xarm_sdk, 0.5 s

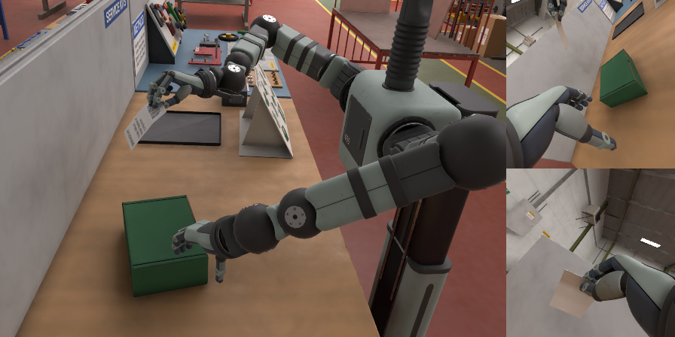R 573 -5 385, 64 52 -56, 59 13 79, 0, tips 13 36 104, 19 44 105, 5 46 105, -8 36 47. L 480 284 208, 12 -16 -98, -63 75 -20, 75, tips 13 4 105, 18 -83 105, 3 -83 105, -11 -83 102. Base. Camera 498 894 747, -13 -86 -49, -99 12 7
right.set_servo_cartesian([573.2, -4.6, 384.6, 125.4, -13.2, 120.2])
right.set_gripper_position(0)
right.move_thumb(12.8, 35.7, 103.7)
right.move_index(19.0, 43.9, 105.1)
right.move_middle(5.5, 46.4, 104.5)
right.move_ring(-8.4, 36.2, 46.9)
left.set_servo_cartesian([480.4, 283.5, 208.0, -168.4, -0.6, -139.7])
left.set_gripper_position(787)
left.move_thumb(12.9, 4.1, 104.9)
left.move_index(17.8, -82.8, 105.4)
left.move_middle(3.0, -83.4, 105.3)
left.move_ring(-10.6, -83.3, 102.1)
base.move(0.0, 0.0, 0.0)

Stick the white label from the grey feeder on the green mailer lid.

right.set_servo_cartesian([574.4, -2.4, 294.0, 125.4, -13.2, 120.2])
right.move_thumb(15.7, 57.8, 92.7)
right.move_index(16.2, 29.8, 98.1)
right.move_middle(4.3, 35.3, 98.5)
right.move_ring(-8.4, 36.2, 46.5)
left.set_servo_cartesian([507.9, 210.8, 174.2, -176.3, -0.6, -136.1])
left.set_gripper_position(496)
left.move_thumb(13.0, -9.1, 104.1)
left.move_index(17.7, -66.9, 105.4)
left.move_middle(3.0, -66.9, 105.3)
left.move_ring(-10.5, -66.7, 102.1)
base.move(0.0, 0.1, 0.0)
